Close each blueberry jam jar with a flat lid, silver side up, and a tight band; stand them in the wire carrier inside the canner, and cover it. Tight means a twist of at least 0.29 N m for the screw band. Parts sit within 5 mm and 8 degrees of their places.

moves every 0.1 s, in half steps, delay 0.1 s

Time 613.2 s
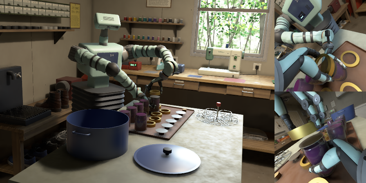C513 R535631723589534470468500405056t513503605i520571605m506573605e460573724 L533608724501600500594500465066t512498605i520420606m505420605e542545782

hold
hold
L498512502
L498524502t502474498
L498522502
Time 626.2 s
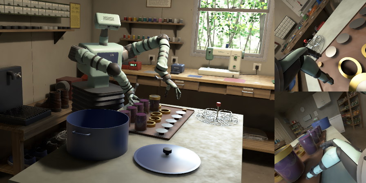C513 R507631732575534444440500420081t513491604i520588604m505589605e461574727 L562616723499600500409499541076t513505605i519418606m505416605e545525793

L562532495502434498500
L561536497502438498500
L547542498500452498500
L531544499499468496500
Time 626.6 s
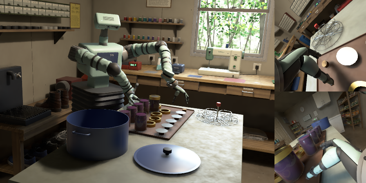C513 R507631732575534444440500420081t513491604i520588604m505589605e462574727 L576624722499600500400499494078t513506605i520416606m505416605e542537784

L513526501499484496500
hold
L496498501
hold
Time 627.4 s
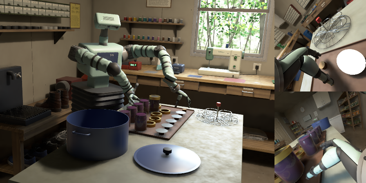C513 R507631730575534443440499420081t513491604i520588604m505589605e461574726 L579629720500600499401500483078t513506605i520416606m505416605e540546778

B523465504
B521468504
B514479503
hold
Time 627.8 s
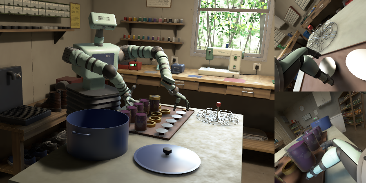C513 R502632712576535445441501419081t513491604i520588604m505589605e457574710 L574630702500600501402500482078t513506605i520416606m505416605e535546763

hold
hold
L498498500
hold
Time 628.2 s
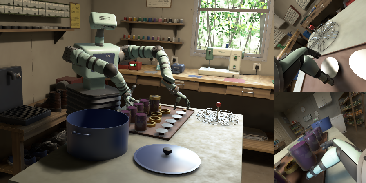C513 R503631715576534445441499419081t513491604i520588604m505589605e457573709 L575629706500600499402500482078t513506605i520416606m505416605e535545762

hold
hold
hold
hold
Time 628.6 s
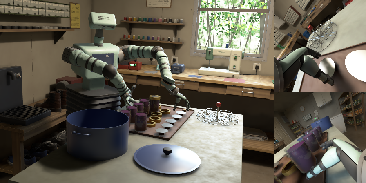C513 R502631713576535445441500419081t513491604i520588604m505589605e457574708 L574629703500600500402500482078t513506605i520416606m505416605e535546762

hold
R496496501 L496496501500488500500
R494496501 L496496499500476500500
L498496500502476500500
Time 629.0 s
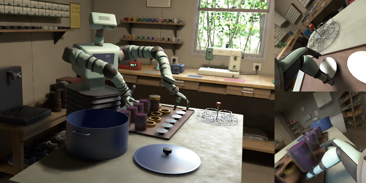C513 R502631713576534445441500419081t513491604i520588604m505589605e457573708 L575629704500600500403500475078t513506605i520416606m505416605e534546761

L497496503502484500500
L497496503500492500500
hold
hold
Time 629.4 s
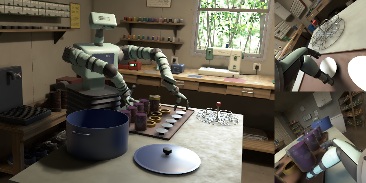C513 R502631714576534445441500419081t513491604i520588604m505589605e457573709 L575629704499600500406500465078t513506605i520416606m505416605e532548759

hold
hold
L498508500500500498500
L498522500
L498522502
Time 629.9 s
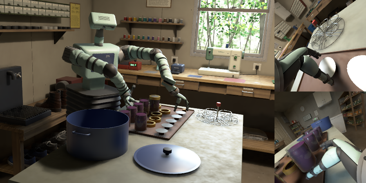C513 R502631714576534445441500419081t513491604i520588604m505589605e457573709 L575631704500600500406500465078t513506605i520416606m505416605e532550759

L498516502t500498500m500503500
Lt500496500i500505500m500505500
L496498501i500509500
Lt500497500m500505500
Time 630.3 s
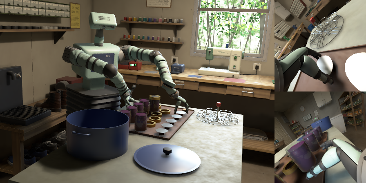C513 R502631714576534445441500419081t513491604i520588604m505589605e457573708 L575635704500600500406500465071t513503605i519419607m505419605e531553758

Lt500497500m500505500
Lt500497500i501498499
Lt500497500i500500499
Lt500499500i500499500
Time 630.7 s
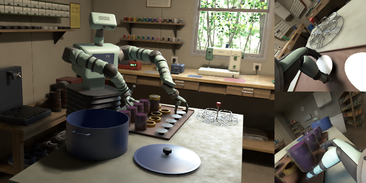C513 R502631714576534445441500419081t513491604i520588604m505589605e457573709 L575635704500600500406500465063t513499605i520424606m505424605e531553758

R500496500 L496492501t500497500i500501500m500502500
R516496488 L496472501i500501500m500503500
R531498475e471546472 L492450502500496500500
R538498467500500498500e474540477 L468430503500484500500t500498500i500502500
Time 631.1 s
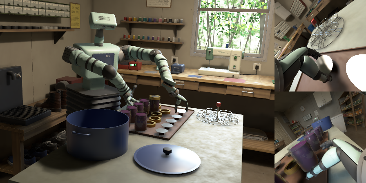C513 R505631712576535445441500419081t513491604i520588604m505589605e456575707 L575631704500600500406500465060t513498605i520424606m505426605e532551758

R539496463e487518488 L439420501500472500500t500497500i500503500m500502500
R538496467e495504497 L408430502502458500500
R533496474 L386448503502446500500t500497500
R517496486 L378462502502442502500
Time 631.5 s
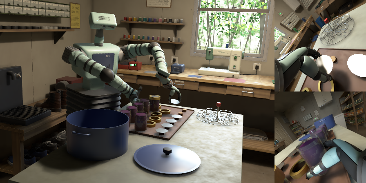C513 R515631704576534444440500420081t513491604i520588604m505589605e453580705 L560616704501600499418501442059t513497605i520425605m505428605e528539757

L376468503500442502500t500498500
R498496500500498500500 L374468503500440502500t500499500
L376468503502440502500i500501500
L392474503502448502500t500499500
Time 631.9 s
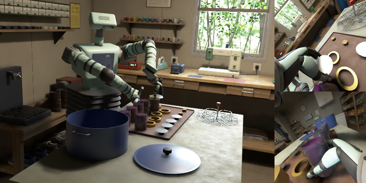C513 R516631703576534445441500419081t513491604i520588604m505589605e453580705 L533609704501600499452500413059t513498605i520425605m505428605e518534751

L411478503502458502500m500499500
L439484503502472502500
L462490502500482502500t500499500
L480494502
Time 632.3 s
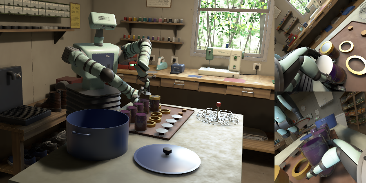C513 R516631703576534445441500419081t513491604i520588604m505589605e453580705 L516605704501600501477501403059t513498604i520424605m505427605e511533748

hold
hold
Lt500499500
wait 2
L498518502
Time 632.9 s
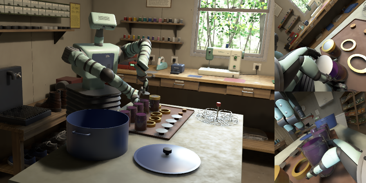C513 R516631703576534445441500419081t513491604i520588604m505589605e453580705 L515605704500600500479501402060t513498604i520425605m505427605e511533747

L498536502
L498538502
L498532502
L497522503t500499500i500501500
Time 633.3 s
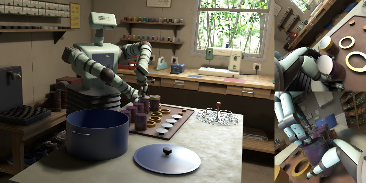C513 R516631703576534445441500419081t513491604i520588604m505589605e453580705 L515613704500600501479501402060t513498604i520425605m505427605e512537746

L497512503t500501500i500499500
Lt500502500i500498500m500499501
L500502500t500502500i500498500m500499500
Lt500503500i500497500m500498500
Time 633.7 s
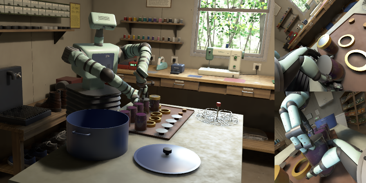C513 R516631703576534445441500419081t513491604i520588604m505589605e453580705 L515615704500600501479501402063t513499604i520423605m505425605e512540746

Rt500503501i500494501m500497500 L498494502t500505500i500494500m500493500
Rt500505501i500492501m500495500 L499476506500498500500t500506500i500493500m500489500
Ri500492501 L505460515500496500500t500501500i500499500m500495500
Rt500499500i500494500m500495500 L524460542500490500500t500504500i500496500m500494500
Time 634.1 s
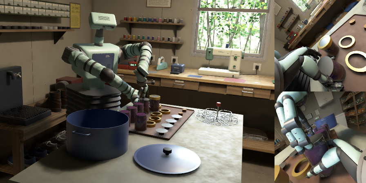C513 R516631703576534445441500419077t513494604i520582605m505585605e453580705 L515613705500600501480501402077t512505604i520416605m505416606e512538746

Ri500495500m500495500 L542466571500482500500t500505499i500495499m500495500
Ri500495500m500495500 L553480591500474500500
Ri500495500m500495500 L559492600502466500500
R498496502i500495500m500495500 L556498596502452502500
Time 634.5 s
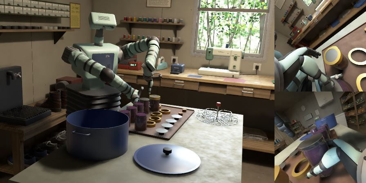C513 R516631703576534445441500419073t513492604i520575605m505580605e453579705 L525607721500600500496500400081t512510603i520414605m505411606e525529758

Ri501500500m500495500 L547498584502440502500i500497499
Rm500495500 L535498564502432500500
Ri500501500m500495500 L522500546502428500500
Rt500506501i500497500m500499500 L513500530502428500500
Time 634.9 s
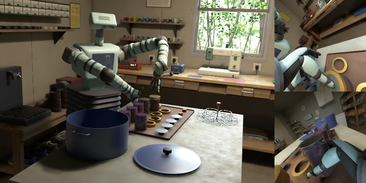C513 R517631703576534445441500419071t513491604i520575605m505575605e453579705 L534607737500600500542500409081t512510603i520412605m505411606e540528776

Rt500507502m500499500 L507498521500430500500
L503500516500430502500
Ri500497500m500497500 L503512516500432502500
L503544514500440500500
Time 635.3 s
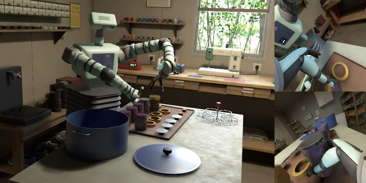C513 R517631703576534445441500419067t513495605i520574605m505576605e453579705 L536608741500600500583500445081t512510603i520411604m505411606e548532789

L502574510500452500500
L499580504500472500500
L498570502e503540485
L496548501
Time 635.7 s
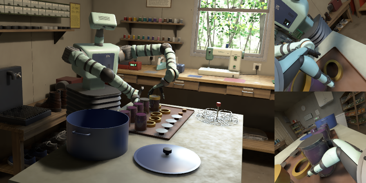C513 R517631703576534445441500419067t513495605i520574605m505575606e453579705 L537624743499600501596501471081t512510603i520411604m505411606e552542795

L496528501
L496510501
hold
hold
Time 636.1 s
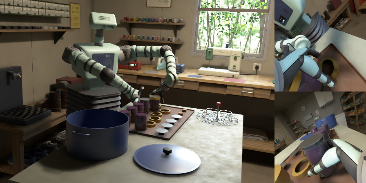C513 R517631703576534445441500419067t513495605i520574605m505575606e453579705 L537630743499600501596501471081t512510603i520411604m505411606e552546793

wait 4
R494496499
hold
hold
Rt501506501i499496500m500496499 L496514501t500498501i500503501m500502500
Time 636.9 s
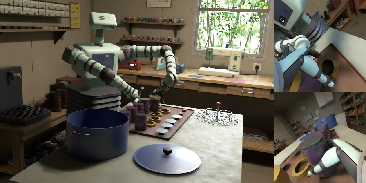C513 R516631703576534445441500419067t513495605i520573605m505575606e453579705 L537630743500600500596501471081t512510603i520411604m505411606e552546793

Rt501516502i499492500m500492499 L496530499i500502501m500501500
Rt502526502i499487500m500487498 L498530498t500488503i500506502m500506501
Rt501528500i499486499m500486497 L496522501t500496501i500504500m500504500
Rt501525500i499486499m500486497 L496510501t500495500i500503500
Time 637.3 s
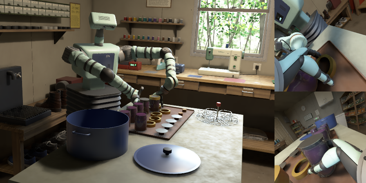C513 R516631703576534445441500419060t513500606i520572605m506574605e453579705 L537636743499600501596501471077t513504605i520415606m505414606e552549791

Ri499485499m499485497 Lt500503499i500499499m500503499
Rt501521500 Li500496499m500504500
Lm500504500
Li500496499m500505500
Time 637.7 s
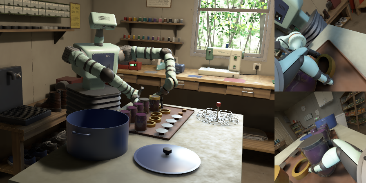C513 R516631703576534445441500419058t513502606i520572605m505574605e453579705 L537637743499600500596501471076t513506604i520416606m505419605e552550791

Lm500504500
Lm500505500
Lm501505500
Lt500494501i500502500m500501499
Lt500482502i499507502m500505499
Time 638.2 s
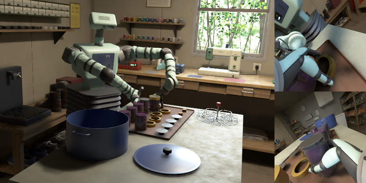C513 R516631703576534445441500419058t513502606i520571605m505574605e453579705 L537637743500600500596501471076t513507604i520413605m505424606e552550791

Lt501472502i499512503m500511499
L498494500t501472500i499512502m500515498
L498476500i499511502m500518498
L498452500
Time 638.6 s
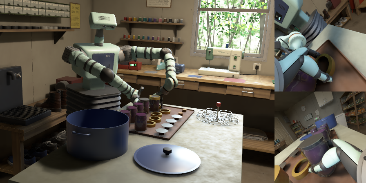C513 R516631703576534445441500419058t513502606i520571605m505574605e453579705 L537636743500600500596501471067t513500605i520419607m505421605e552550791

L496426501
L496408501t500475500
L498394500
L497386497
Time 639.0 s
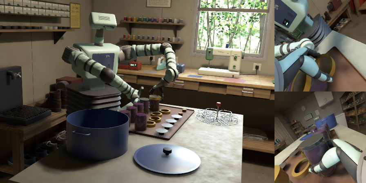C513 R516631703576534445441500419058t513502606i520571605m505574605e453579705 L537619743500600500596500471067t513500605i520419607m505422605e552541795

L494388481
Rt500521500 L493400459e479456470
L492438426502504500500
L488478398500508500500
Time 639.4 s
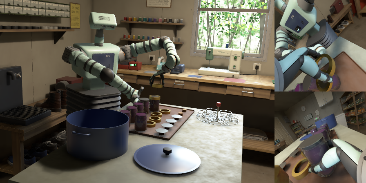C513 R516631703576534445441500419058t513502606i520572605m505574605e453580704 L537597736500600500596500471067t513501605i520419607m505422605e549529796

L478508390500508500500t499474499
L465524395500508500500
L444534412498510500500
L426538432498512498500
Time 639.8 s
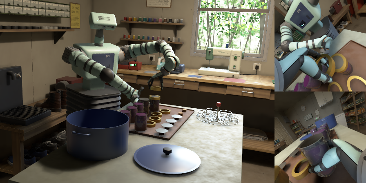C513 R516631703576534445441500419058t513502605i520571605m505573605e453580704 L532600713499600501593501464067t513501605i520419607m505422605e540535772

L425534455498510498500
L433528476498508498500
L451518490
L471508496498502500500
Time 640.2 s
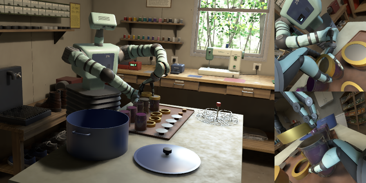C513 R516631703576534445441500419058t513502605i520571605m505573605e453580705 L517607704500600501591500458067t512501605i520419607m505422605e533541761

L486502501
hold
hold
hold
hold
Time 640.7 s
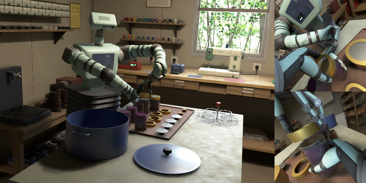C513 R516631703576534445441500419058t513502605i520571605m505573605e453580705 L515608704499600500590501457067t512501605i520419607m505422605e532542760

L497512503
L495524505
L495522503
L497516503
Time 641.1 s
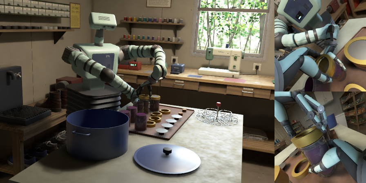C513 R516631703576534445441500419058t513502605i520571605m505573605e453580705 L515612705499600500590501457067t512501605i520419607m505422605e532544760

L498512502
L498508500500504500500
L496504501500528500500
L498502502500556498500
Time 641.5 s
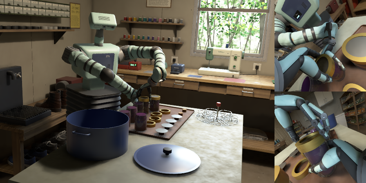C513 R516631703576534445441500419058t513502605i520571605m505573605e453580705 L515615705499600500588501453067t512500605i520419607m505422605e532546759

L498500500500580498500
L498500500500598498500
L498500500500606498500
L498500500500608498500
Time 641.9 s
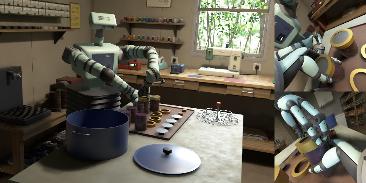C513 R516631703576534445441500419058t513502605i520571605m505573605e453580705 L515615705499600501543501410067t512500605i519419607m504422605e521546750

L498500500498608498500t501475500i500508501
L500500500498608498500
L500500502500608498500
L500500500500608498500
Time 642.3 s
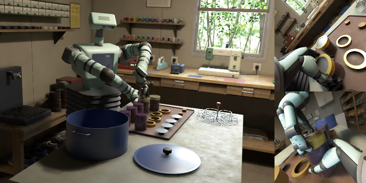C513 R516631703576534445441500419058t513502605i520571605m505573605e453580705 L515615704500600501462501408067t512501605i520421607m504422605e512539746

L500498500498608498500
L500498500498606500500
L498500500500606500500
L498500500500606500500
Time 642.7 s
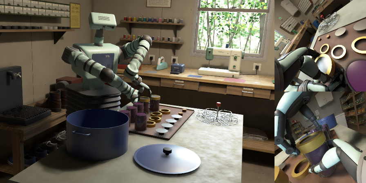C513 R516631703576534445441500419058t513502605i520571605m505573605e453580705 L515615704501600500406501466067t512501605i520421607m504423605e512527750

L498498500500606500500
L500498500500606502500
L500498500500606502500
L498500502498606500500
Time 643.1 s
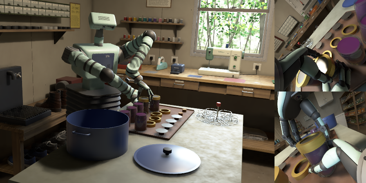C513 R516631702576534445441500419058t513502605i520571605m505573605e453580705 L515615704501600500411501546067t513501605i520421607m505423605e519519758

L498500502498606502500
L498500502500602502500t500480501i499504501m500513499e571520562
L498500502500588502500t500494501i500501500m500504500e568534559
L500498502500568502500t500501500i500501500m500499500e551532546
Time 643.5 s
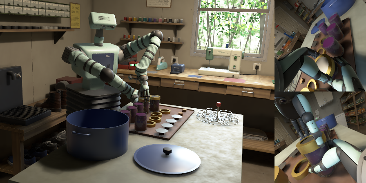C513 R516631703576534445441500419057t512502605i520571605m505573605e453579705 L514616704501600500471500596067t513501605i520420607m504422605e532519771

L500498500498538502500t500501500i501500500
Lt499502500i500499500m500499500
Lt499502500i500498500m500498500
Lt499505499i500497499m500493500
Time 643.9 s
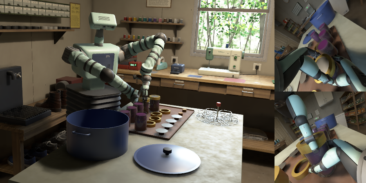C513 R516631703576534445441500419057t512502605i520571605m505573605e453580704 L514616704500600499495501600073t513505605i520418607m504421605e539523777

Lt499505498i500495498m501490500
L498496500500496500500t500506498i500494498
L498484502502472500500t500503499i500492497m501496500
L498472502502444500500t500501500
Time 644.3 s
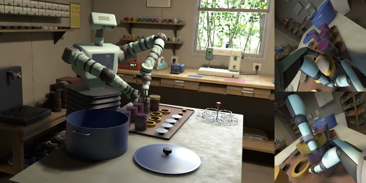C513 R516631703576534445441500419057t512502605i520571605m505573605e453580704 L514615704499600499490500599081t513510603i520415606m505411605e539523777

L496478501500420498500i500497499
L496490499500402498500
Rt501520500m500486498 L496496499500394500500
L496498501500392498500
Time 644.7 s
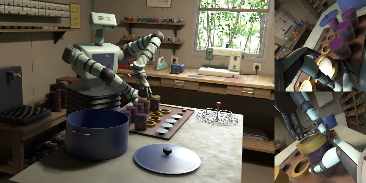C513 R516631703576534445441500419057t512502605i520571605m505573605e453580704 L515612704499600499432500573081t513511603i520412605m505411605e533521771

L496498501502392498500
L496496501502392498500
L498498502502394498500
L496498501500394500500
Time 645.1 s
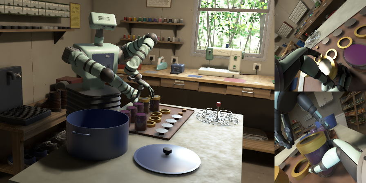C513 R516631703576534445441500419057t513502605i520571605m505573605e453580705 L515612704500600500400500499081t513510603i520411604m505411605e522523758

L496498501500394500500
L498498502502394500500
L498498502502394500500
L498498500500394498500
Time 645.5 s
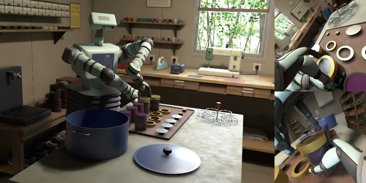C513 R516631703576534445441500419057t513502605i520571605m505573605e453580705 L515612704500600500433500425081t513510603i520411604m505411605e515532750

L498498500500394498500
L498498502500396500500
L499498504500396500500
L499498504500396500500
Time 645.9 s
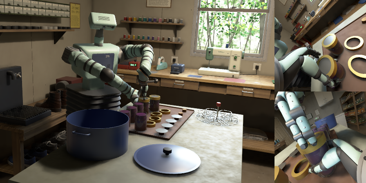C513 R516631703576534445441500419057t513502605i520571605m505573605e453580705 L514612704501600501510501400081t513510603i520411604m505411605e515542747

L499498504500396500500
L501498504498398500500
L501498504498412500500
L498496502498432502500
